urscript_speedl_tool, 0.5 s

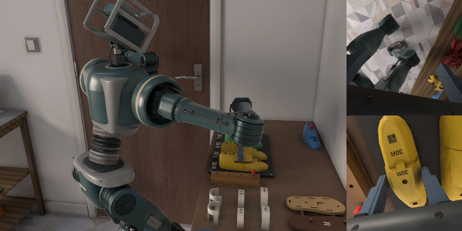R 242 649 1220, 0 100 0, 23 0 97, 50. L -116 514 1493, 1 100 0, 99 -1 -12, 110. Base. Camera 716, -1 36 93, 100 4 0

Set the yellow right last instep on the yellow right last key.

speedl(in_tool([0.001, 0.000, 0.014, 0.00, 0.00, 0.00]), a=5) # right
rq_move(169) # right
speedl(in_tool([0.000, 0.000, 0.000, 0.00, 0.00, 0.00]), a=5) # left
rq_move(0) # left
set_base([0.000, 0.000, 0.000])
